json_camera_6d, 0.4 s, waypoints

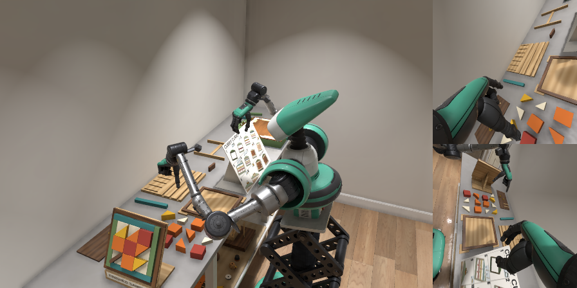R 128 -70 1813, 2 90 43, -89 21 -41, 34, tips 15 22 124, 24 71 125, 6 71 125, -10 40 66, -21 39 59. L -192 155 1572, 0 90 44, 51 37 -77, 71, tips 15 12 123, 15 -105 124, 6 -44 74, -10 -40 66, -22 -39 60. Base. Camera 1089, 0 -90 -43
{"right": {"position": [0.128, -0.070, 1.813], "rotation": [0.457, 0.375, -0.806, -0.889, 0.211, -0.406], "gripper": 0.034, "thumb": [0.015, 0.022, 0.124], "index": [0.024, 0.071, 0.125], "middle": [0.006, 0.071, 0.125], "ring": [-0.010, 0.040, 0.066], "little": [-0.021, 0.039, 0.059]}, "left": {"position": [-0.192, 0.155, 1.572], "rotation": [0.858, -0.224, 0.462, 0.513, 0.374, -0.772], "gripper": 0.071, "thumb": [0.015, 0.012, 0.123], "index": [0.015, -0.105, 0.124], "middle": [0.006, -0.044, 0.074], "ring": [-0.010, -0.040, 0.066], "little": [-0.022, -0.039, 0.060]}, "base": [0.000, 0.000, 0.000]}

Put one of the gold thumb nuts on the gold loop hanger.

{"right": {"position": [0.130, -0.014, 1.839], "rotation": [0.458, 0.374, -0.807, -0.889, 0.212, -0.406], "gripper": 0.034, "thumb": [0.015, 0.022, 0.124], "index": [0.024, 0.071, 0.125], "middle": [0.006, 0.071, 0.125], "ring": [-0.010, 0.040, 0.067], "little": [-0.021, 0.039, 0.059]}, "left": {"position": [-0.190, 0.211, 1.597], "rotation": [0.859, -0.224, 0.461, 0.512, 0.374, -0.773], "gripper": 0.071, "thumb": [0.016, 0.012, 0.123], "index": [0.015, -0.105, 0.124], "middle": [0.006, -0.044, 0.074], "ring": [-0.010, -0.040, 0.065], "little": [-0.021, -0.039, 0.060]}, "base": [0.000, 0.000, 0.000]}
